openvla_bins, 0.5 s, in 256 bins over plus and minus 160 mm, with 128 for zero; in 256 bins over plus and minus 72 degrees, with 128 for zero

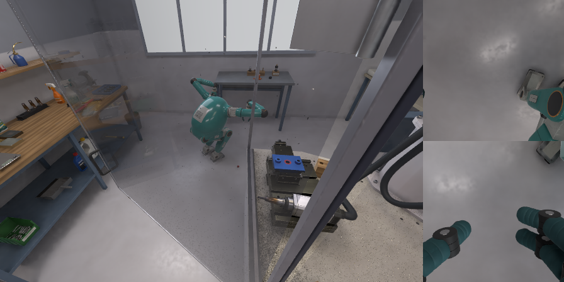R 443 -267 2253, -8 86 49, -97 -17 14, 42, tips 0 -30 146, 12 29 147, -12 29 147. L 22 -580 2561, -12 80 58, 80 42 -42, 126, tips 0 75 145, 12 -74 147, -12 -74 147. Base. Camera 1727, -4 -79 -62

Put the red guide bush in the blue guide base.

135 224 143 112 126 135 84 128 128 128 128 128 128 128 128 128 128 128 128 128 128 128 255 128 128 128 128 128 128 128 128 128 128 128 128
